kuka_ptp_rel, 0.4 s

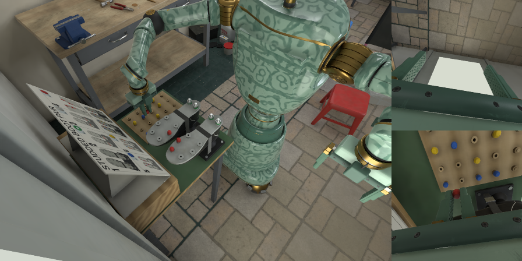R joints 92 44 -84 89 118 -108 -13, 553 -252 129, 0 0 -100, -100 -5 0, 14. L joints 151 77 -122 111 153 -129 80, 407 412 307, 0 0 -100, 0 100 0, 110. Torso joints 269. Base. Camera 804 332 830, -38 -43 -82, -73 69 -2

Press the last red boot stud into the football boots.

R: PTP_REL {A1 7.07, A2 -9.80, A3 -1.10, A4 -6.49, A5 7.42, A6 -5.59, A7 6.39}
R: GRIP(0.1)
L: PTP_REL {A1 -0.04, A2 -0.02, A3 0.00, A4 -0.06, A5 -0.03, A6 0.03, A7 -0.06}
